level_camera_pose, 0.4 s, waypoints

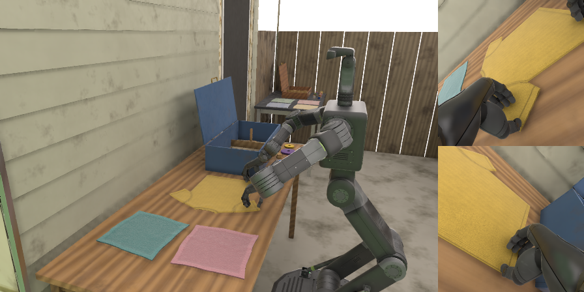R 180 766 1719, 0 100 0, -94 0 34, 31, tips 15 24 124, 21 70 125, 4 70 126, -12 71 122, -28 73 109. L 169 767 1450, 0 100 0, 94 0 -35, 32, tips 15 -23 124, 21 -70 125, 4 -70 125, -12 -71 122, -28 -73 109. Base. Camera 1572, 0 31 95, 100 -1 0
R545692680500600500406500534031t500500500i500500500m500500500r500500500l500500500 L542692612500600500594500465032t500500500i500500500m500500500r500500500l500500500 B500500500

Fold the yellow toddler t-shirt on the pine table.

R545694680500600500406500534032r500501500 L542694613500600500594500465032m500499500r500499500
